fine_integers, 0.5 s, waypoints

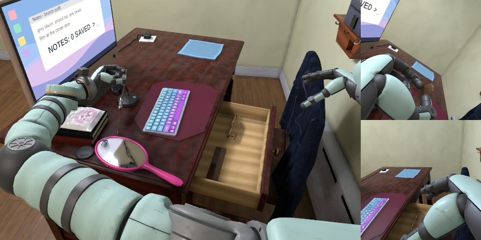R 501 26 392, 24 77 -59, 97 -23 10, 81, tips 13 -10 103, 18 89 104, 3 90 105. L 650 484 317, 41 -90 -16, -91 -40 -5, 6, tips 15 -25 90, 15 -50 92, 5 -37 54. Camera -53 237 718, 78 10 -62, 13 -99 1
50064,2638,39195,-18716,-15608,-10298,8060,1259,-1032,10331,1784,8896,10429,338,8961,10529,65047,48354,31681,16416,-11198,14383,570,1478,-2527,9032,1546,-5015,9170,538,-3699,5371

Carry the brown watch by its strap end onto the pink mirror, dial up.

50068,2614,39199,-18703,-15607,-10314,8060,1258,-1031,10331,1784,8896,10429,337,8961,10529,64596,42840,30261,15564,-14415,11152,0,1474,-2841,8889,1618,-4549,8943,536,-3701,5361
